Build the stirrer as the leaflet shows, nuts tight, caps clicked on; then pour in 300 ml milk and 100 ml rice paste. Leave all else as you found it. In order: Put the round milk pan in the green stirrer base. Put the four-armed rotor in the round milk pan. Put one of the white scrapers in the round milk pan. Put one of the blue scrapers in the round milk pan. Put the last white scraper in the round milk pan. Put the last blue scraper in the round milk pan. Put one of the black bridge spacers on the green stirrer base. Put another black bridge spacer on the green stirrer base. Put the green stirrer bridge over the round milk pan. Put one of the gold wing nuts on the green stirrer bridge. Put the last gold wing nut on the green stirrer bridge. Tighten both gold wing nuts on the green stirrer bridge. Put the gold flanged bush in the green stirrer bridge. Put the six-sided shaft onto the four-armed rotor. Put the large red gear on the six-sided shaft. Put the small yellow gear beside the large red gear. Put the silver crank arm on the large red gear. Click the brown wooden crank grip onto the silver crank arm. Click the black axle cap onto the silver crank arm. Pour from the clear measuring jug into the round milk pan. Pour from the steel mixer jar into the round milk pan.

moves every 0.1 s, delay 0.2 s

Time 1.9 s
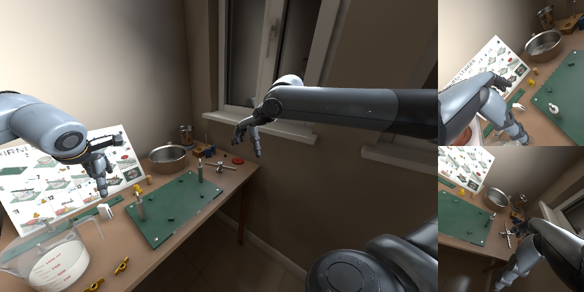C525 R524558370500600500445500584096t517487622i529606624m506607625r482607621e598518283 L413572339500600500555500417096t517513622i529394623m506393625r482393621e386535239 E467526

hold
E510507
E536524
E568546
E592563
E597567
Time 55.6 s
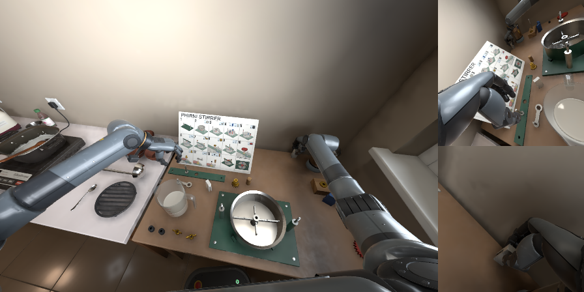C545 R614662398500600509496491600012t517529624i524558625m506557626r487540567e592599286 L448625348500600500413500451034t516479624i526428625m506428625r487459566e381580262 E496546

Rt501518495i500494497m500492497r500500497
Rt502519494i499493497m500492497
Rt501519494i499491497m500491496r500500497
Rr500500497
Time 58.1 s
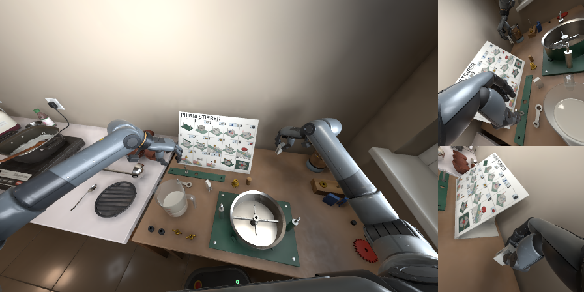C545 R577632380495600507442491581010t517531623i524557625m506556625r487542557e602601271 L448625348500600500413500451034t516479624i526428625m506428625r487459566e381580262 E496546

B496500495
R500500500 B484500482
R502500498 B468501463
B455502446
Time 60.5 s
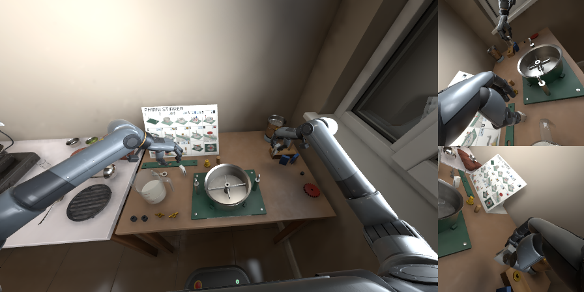C545 R566631375493600506430491571010t517531623i524557625m506556625r487542557e602602270 L448625348500600500413500451034t516479624i526428625m506428625r487459566e381580262 E496546

R456496479500480500500
R455498479500480500500
R456498479500481500500
R456498479499481500500
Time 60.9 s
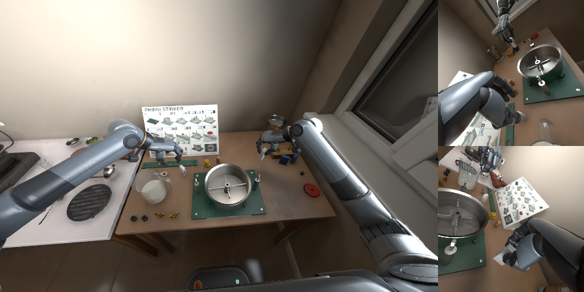C545 R549630367493600505414491550010t518531623i524557625m506556625r486543557e601602272 L448625348500600500413500451034t516479624i526428625m506428625r487459566e381580262 E496546

R455499479499481500500
R455501479500481500500
R456504479500480501500
R457506480500480501500
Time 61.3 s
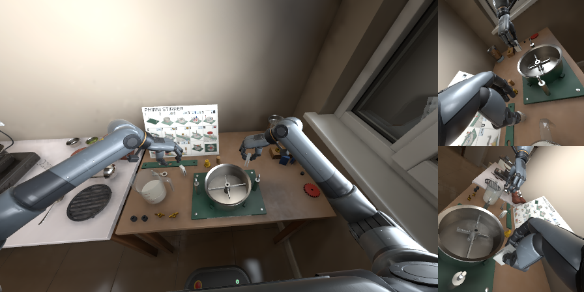C545 R530630357492600502403492524010t518531624i524558625m506556625r486543557e597603276 L448625348500600500413500451034t516479624i526428625m506428625r487459566e381580262 E496546

R461511481500482500500
R467516484500484500500
R477516489500487501500
R488512494500492500500
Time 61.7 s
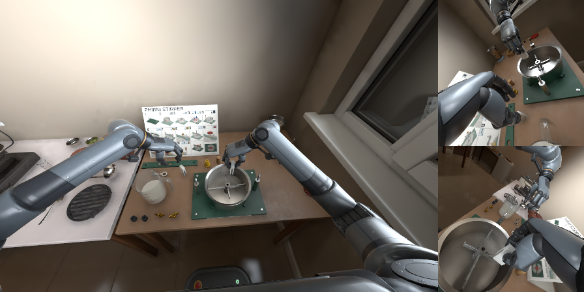C545 R511635348492600499401492493010t518531624i524558625m506556625r486543557e588605282 L448625348500600500413500451034t516479624i526428625m506428625r487459566e381580262 E496546

R495507498500496500500
R499502499
hold
Rt501518493
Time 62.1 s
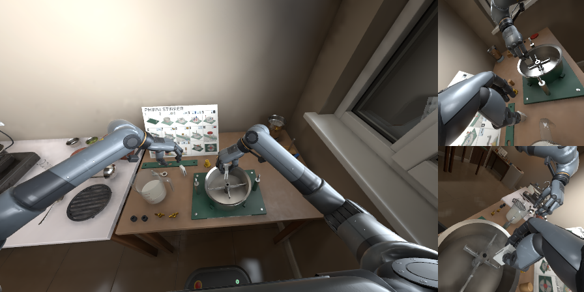C545 R507638347492600499402491485010t518531624i524558625m506556625r486543557e586605284 L448625348500600500413500451034t516479624i526428625m506428625r487459566e381580262 E496546

hold
hold
R500503501500499500500
R500506501501498499500
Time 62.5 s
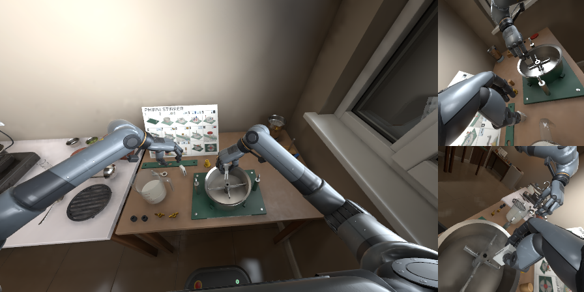C545 R507638346491600499402491485010t517531623i524558625m506556625r486543557e586605284 L448625348500600500413500451034t516479624i526428625m506428625r487459566e381580262 E496546

R500510500502496498500
R501512500502495498500
R501512501502496499500
R500511501
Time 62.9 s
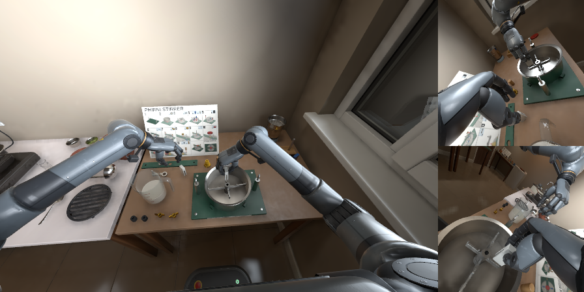C545 R507642347494600500402494479010t517531623i524558625m506556625r486543557e585605284 L448625348500600500413500451034t516479624i526428625m506428625r487459566e381580262 E496546

R500510500
R500508500
R500505500
R500503500
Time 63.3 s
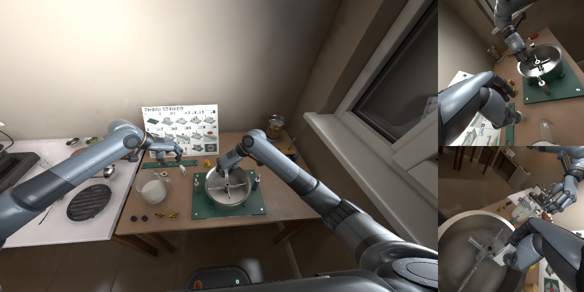C545 R507646347494600501403494478010t517531623i524558625m506556625r486543557e585606284 L448625348500600500413500451034t516479624i526428625m506428625r487459566e381580262 E496546

hold
hold
hold
R501504500
R501508500
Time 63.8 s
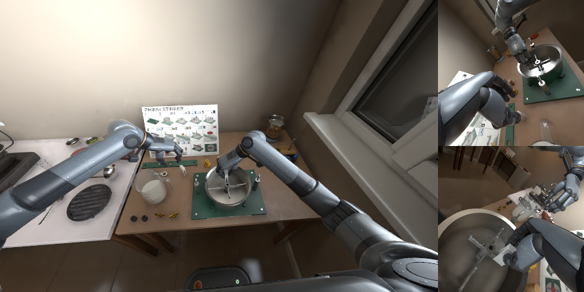C545 R507647347494600501403494478010t517531623i524558625m506556625r486543557e585606284 L448625348500600500413500451034t516479624i526428625m506428625r487459566e381580262 E496546

R500514499
R500518500
R500518500
R500515500
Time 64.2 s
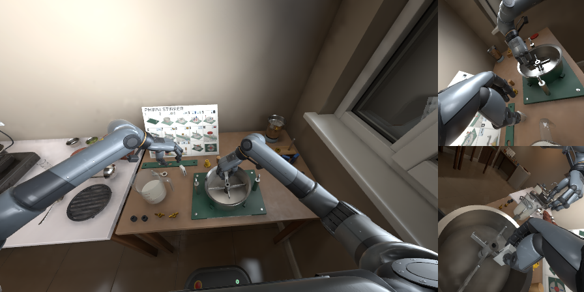C545 R508652347494600501403494478010t517531623i524558625m506556625r486543557e584607283 L448625348500600500413500451034t516479624i526428625m506428625r487459566e381580262 E496546

R499510500
R500505500t501513496i499493497m500493497
Rt500505499i500498499m500498499
Rt500499500i500501500m500501500
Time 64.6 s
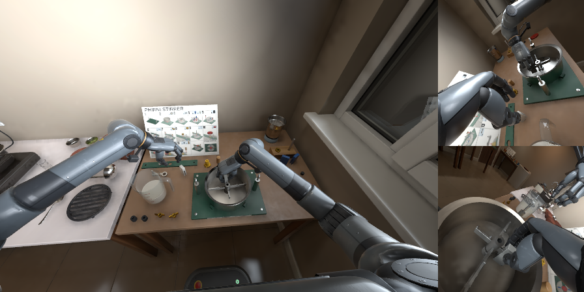C545 R507658347494600501403494478010t517531623i524557625m506556625r486543557e583608282 L448625348500600500413500451034t516479624i526428625m506428625r487459566e381580262 E496546

Rt500499500i500501500
R500501500t500498500i500502500m500502500
Rt500498500i500502500m500502500
Rt500496500i500505500m500505500
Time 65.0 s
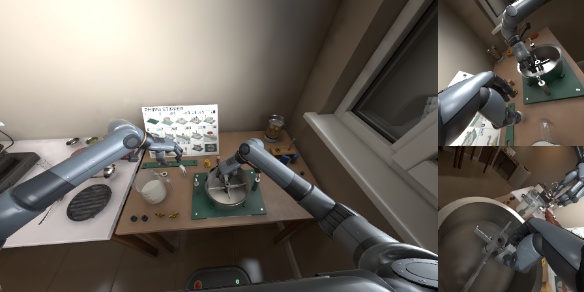C545 R508658347494600501403494478014t517529623i525559625m506558625r486543557e583608282 L448625348500600500413500451034t516479624i526428625m506428625r487459566e381580262 E496546

hold
Rt500499500i500505500m500506499r500498504
Rt500502500r500497506
Rr500498507
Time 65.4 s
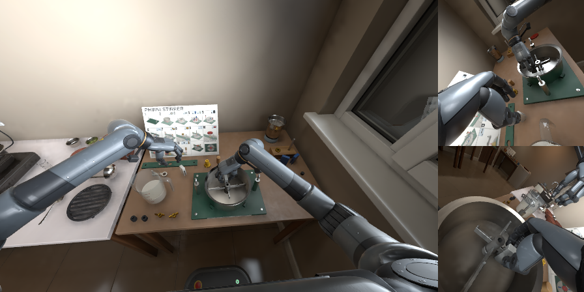C545 R508658347494600501403494478022t517525623i525564625m506562625r486543557e583608282 L448625348500600500413500451034t516479624i526428625m506428625r487459566e381580262 E496546

Rm500501500r500499506
Rr500500504
hold
hold
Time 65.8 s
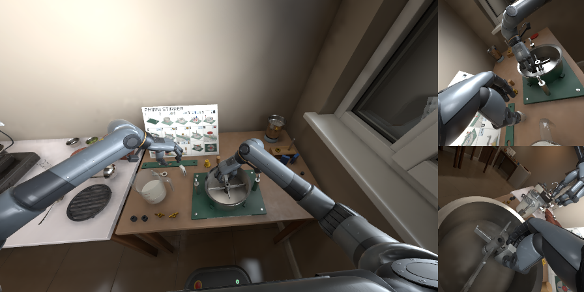C545 R508658347494600501403494478022t517527623i525566625m506566624r487540566e583608282 L448625348500600500413500451034t516479624i526428625m506428625r487459566e381580262 E496546

R500495500
R501489500
R504482502500504500500
R508478505500508500500
R514477508500512500500
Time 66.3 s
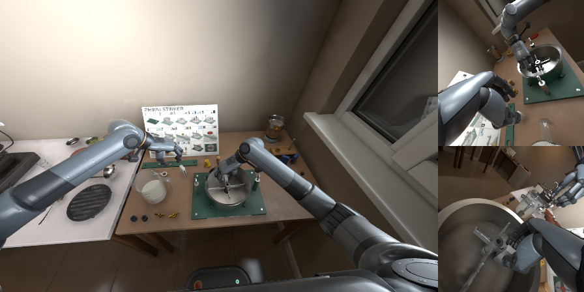C545 R508656347494600501403494478022t517527623i525566625m506566624r487540566e583608282 L448625348500600500413500451034t516479624i526428625m506428625r487459566e381580262 E496546

R520479511499516500500t500497500i500504500m500504500
R523482513499518500500t500494500i501506500m500506500
R525485515500519500500e510501489
R527487516500519500500
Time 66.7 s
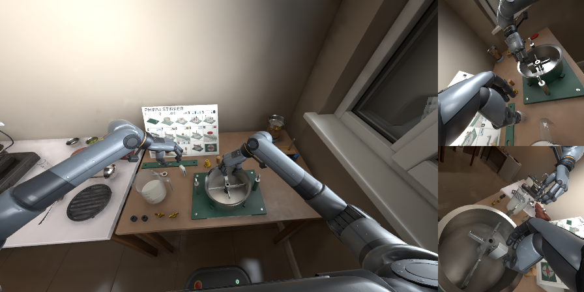C545 R513646350494600502400494495023t517527623i525567625m506567624r487540566e588606280 L448625348500600500413500451034t516479624i526428625m506428625r487459566e381580262 E496546

R528488516500520501500
R527489515500519501500
R528491515500519500500
R529491516500519500500
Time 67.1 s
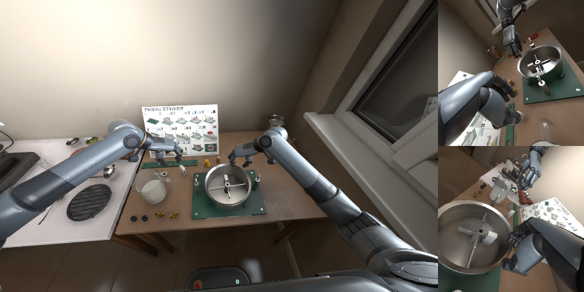C545 R525640357494600504403494524034t517522623i526572625m506572624r487540566e593606276 L448625348500600500413500451034t516479624i526428625m506428625r487459566e381580262 E496546

R528492515500519500500
R528492515500520500500
R529492515500520500500
R529493514500519500500
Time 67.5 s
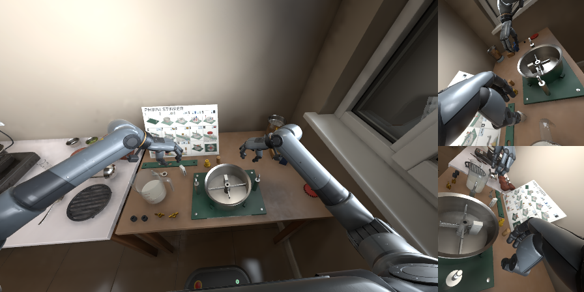C545 R538636365495600505416493554034t517522623i526572625m506572624r487540566e597606271 L448625348500600500413500451034t516479624i526428625m506428625r487459566e381580262 E496546

R530494514500519500500
R530495514500520500500
R529495514500520500500
R530496513501519500500
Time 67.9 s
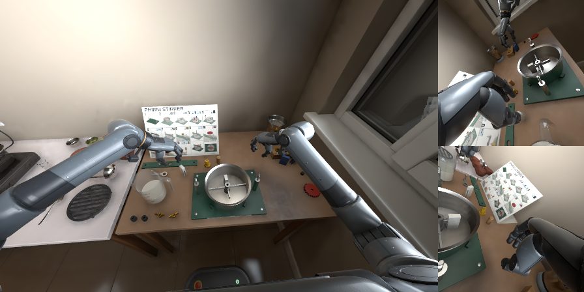C545 R550633371496600506433493574034t517522623i526572625m506572624r487540566e598606270 L448625348500600500413500451034t516479624i526428625m506428625r487459566e381580262 E496546

R530497512501519500500
R531498512500520500500
R531499512500520500500
R532501511500519500500
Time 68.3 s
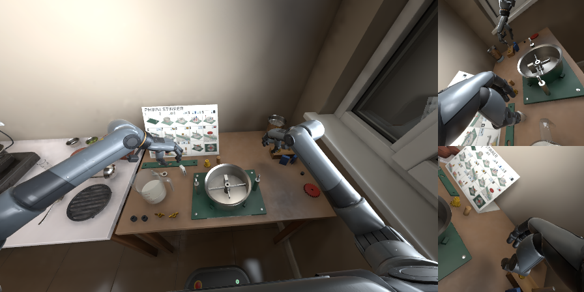C545 R565631377498600507461492592034t517522623i526572625m506572624r487540566e598607268 L448625348500600500413500451034t516479624i526428625m506428625r487459566e381580262 E496546

R531502510501519500500
R531505509501519500500
R531508507500520500500
R530511505500520500500
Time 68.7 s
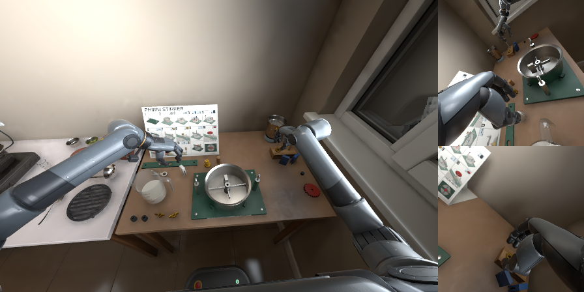C545 R578632382499600508489492599034t517522623i526572625m506572624r487540566e596608268 L448625348500600500413500451034t516479624i526428625m506428625r487459566e381580262 E496546

R528514502500519499500
R524519499500519499500
R521523496501519500500
R515525495501518500500
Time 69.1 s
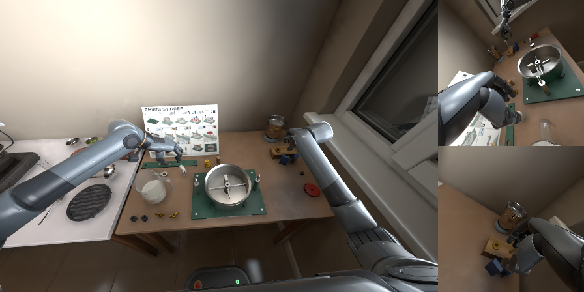C545 R591637384502600508518492598034t517522623i526572625m506572624r487540566e593610268 L448625348500600500413500451034t516479624i526428625m506428625r487459566e381580262 E496546

R510523495500516499500
R504517497500511499500
R501511498500506500500
R500505499500503500500
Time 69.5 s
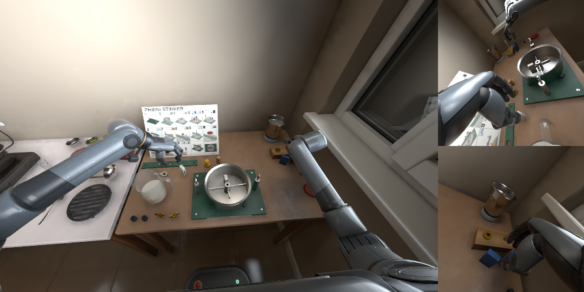C545 R597647382504600508542492590034t517522623i526572625m506572624r487540566e589614267 L448625348500600500413500451034t516479624i526428625m506428625r487459566e381580262 E496546

hold
hold
R500499500
hold
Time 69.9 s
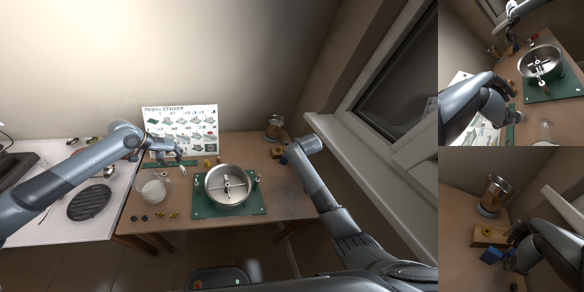C545 R597649381504600508546491588034t517522623i526572625m506572624r487540566e588614266 L448625348500600500413500451034t516479624i526428625m506428625r487459566e381580262 E496546

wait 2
R497503501
R494507503
R492513505500499500500
R491518506500498500500
R493520505500498500500
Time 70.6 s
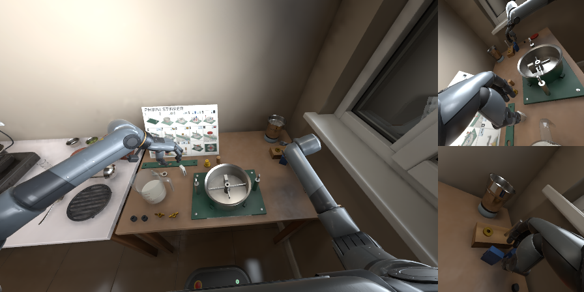C545 R596651382504600508546491589034t517522623i526572625m506572624r487540566e586614267 L448625348500600500413500451034t516479624i526428625m506428625r487459566e381580262 E496546

R495520503
R497515501501499500500
R499508500
R500503499
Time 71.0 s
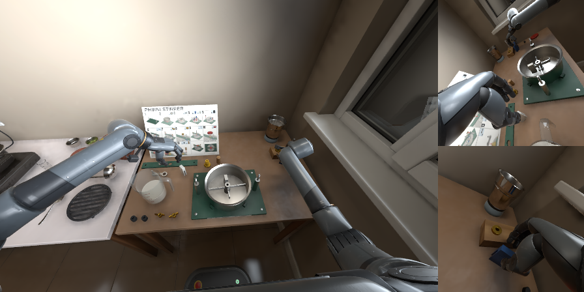C545 R593659384504600507544492590034t517522623i526572625m506572624r487540566e584615268 L448625348500600500413500451034t516479624i526428625m506428625r487459566e381580262 E496546

hold
hold
Rt500502500i500497500m500498500
R501500500t500504500i500495500m500495500
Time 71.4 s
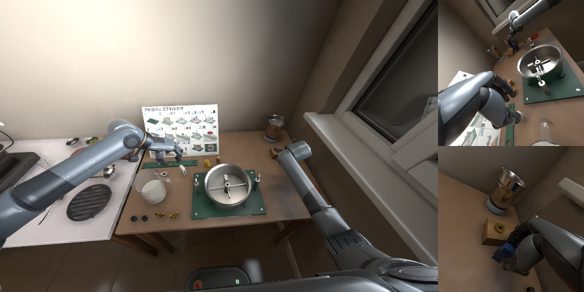C545 R593660384504600508543491590034t517522623i526572625m506572624r487540566e584615268 L448625348500600500413500451034t516479624i526428625m506428625r487459566e381580262 E496546

hold
R500500500t500503500i500495500m500495500
Rt500503501i500495500m500495500
Ri500495500m500495500
Rt500503500i500495500m500495500
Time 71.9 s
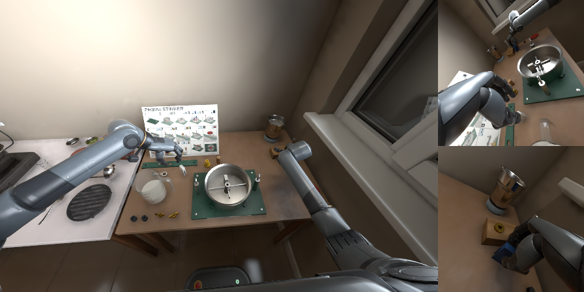C545 R593661384504600508543491590024t517526623i525566625m506566624r487540566e584615268 L448625348500600500413500451034t516479624i526428625m506428625r487459566e381580262 E496546

Rt500505500i500495500m500495500
Rt500505500i500495500m500495500
Rt500505500i499495500m500495500
Rt500501500i500499500m500499500
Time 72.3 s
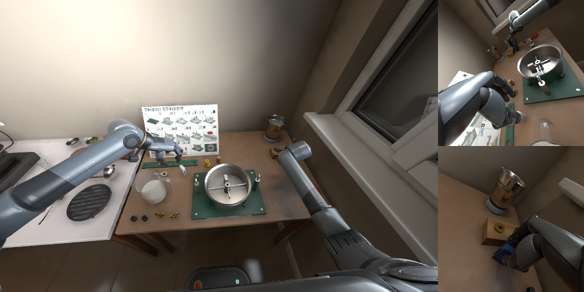C545 R593661384504600508543491590015t517529624i525561625m506560625r487540566e584615268 L448625348500600500413500451034t516479624i526428625m506428625r487459566e381580262 E496546

Rt501508497i500497498m500497498r500500499
Rt501516495i500494497m500494497r500500497
Rt502520494i499491497m500492496
Rt501518494i499491497r500500497
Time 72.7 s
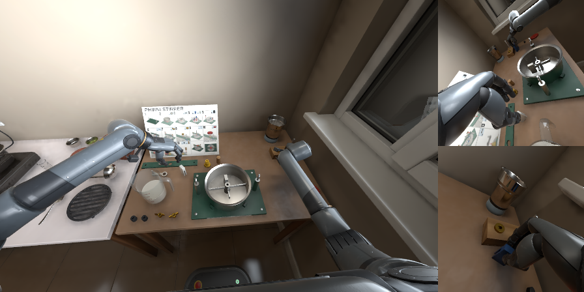C545 R593660384504600508543491590012t517530624i525559625m506559625r487540566e584615268 L448625348500600500413500451034t516479624i526428625m506428625r487459566e381580262 E496546

Ri499490497m500491496r500500497
hold
Rt502517494r500500497
hold
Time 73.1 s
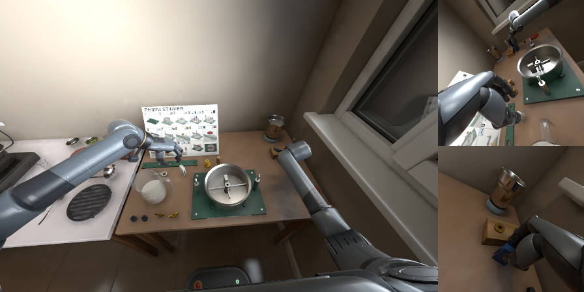C545 R593661384504600508543491590010t517532623i525559625m506558625r487540562e584615268 L448625348500600500413500451034t516479624i526428625m506428625r487459566e381580262 E496546

R500499500r500501497
R499493499500499500500
R497484498500497500500
R489473492500492500500r500501499
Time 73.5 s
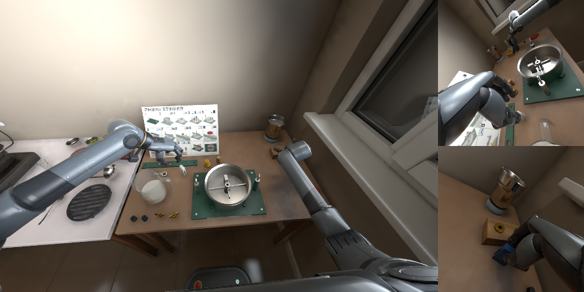C545 R593660384504600508543491590010t517532623i525558625m506558624r487541559e584615268 L448625348500600500413500451034t516479624i526428625m506428625r487459566e381580262 E496546

R480465486500487500500
R470464480500484500500
R463468475499482500500
R458474473499481500500
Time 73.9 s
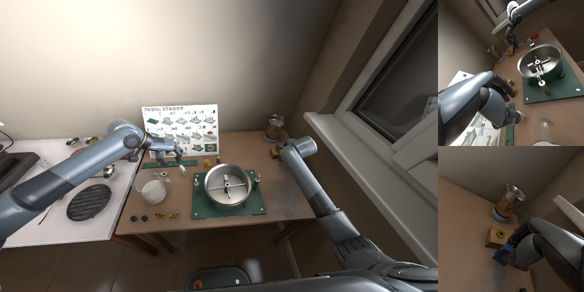C545 R585646379503600509527490596010t517532623i525558625m506558624r487542557e588615263 L448625348500600500413500451034t516479624i526428625m506428625r487459566e381580262 E496546

R456477472500481500500
R455479472500482500500
R455482471499483501500
R454484470499485501500
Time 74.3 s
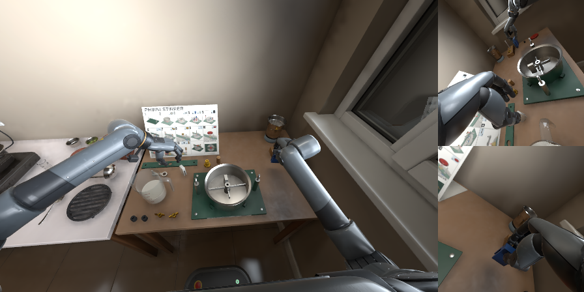C545 R569637368501600510503490599010t517532623i525558625m506558624r487542557e591615257 L448625348500600500413500451034t516479624i526428625m506428625r487459566e381580262 E496546

R453486470499489500500
R453488470e494504495
R453491470
R454498471
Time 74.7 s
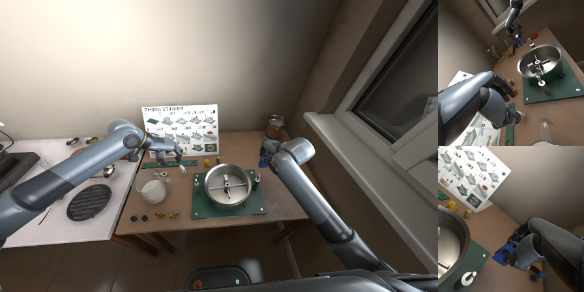C545 R546630354499600509485491598010t517532623i525558625m506558624r487542557e591617252 L448625348500600500413500451034t516479624i526428625m506428625r487459566e381580262 E496546

R458505473
R469510480
R481511488
R491508495
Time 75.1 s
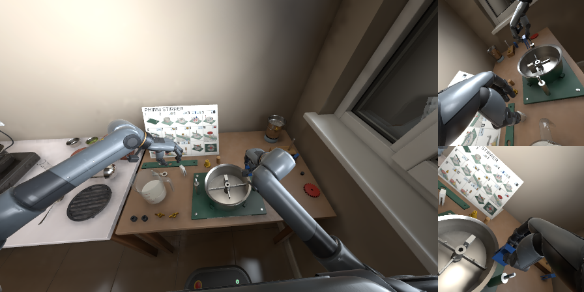C545 R530630343499600509485491598010t517532623i525558625m506558624r487542557e586619250 L448625348500600500413500451034t516479624i526428625m506428625r487459566e381580262 E496546

R498503499500499501500
hold
hold
hold
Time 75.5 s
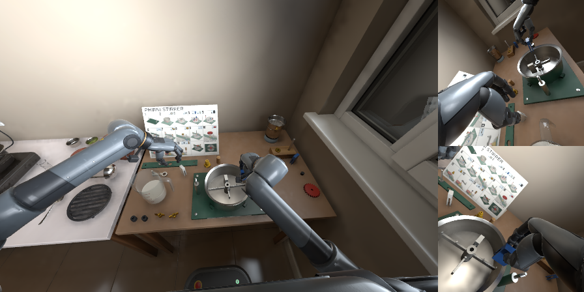C545 R527633341498600509484491598010t517532623i525558625m506558624r487542557e584620248 L448625348500600500413500451034t516479624i526428625m506428625r487459566e381580262 E496546

R499505500499500500500
R498510500
R498516500498499501500
R498520500498498501500
